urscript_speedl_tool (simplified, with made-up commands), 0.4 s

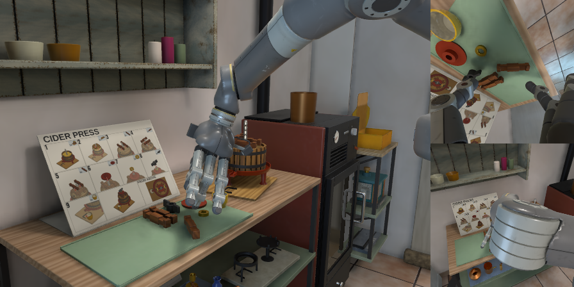R -51 286 811, -36 93 -9, 20 -1 -98, 101, tips 0 -63 176, 30 124 157, 0 61 178, -30 125 157. Camera 381, 0 20 98, 100 0 0

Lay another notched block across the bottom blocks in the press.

speedl(in_tool([0.012, 0.069, 0.062, -0.08, 0.00, -0.17]), a=5)
rq_move(85)
set_thumb([0.000, 0.000, 0.000])
set_index([0.000, 0.000, 0.000])
set_middle([0.000, 0.000, 0.000])
set_ring([0.000, 0.000, 0.000])
